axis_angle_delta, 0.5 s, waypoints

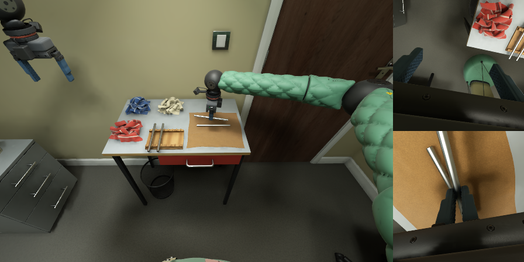R 783 -75 855, 0 0 -100, 98 -19 0, 11. L 668 504 1138, 0 0 -100, 0 -100 0, 110. Base. Head 0 46. Camera 144 3 1417, 69 0 -72, 0 -100 0

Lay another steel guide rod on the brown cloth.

right position: 0.8 -1.6 -2.4; rotation: -0.01 0.02 1.00 11.4; gripper: 0.0
left position: 0.0 0.1 0.0; rotation: 0.48 -0.87 0.13 0.1
base: 0.0 0.0 0.0
head: 0.7 -0.4
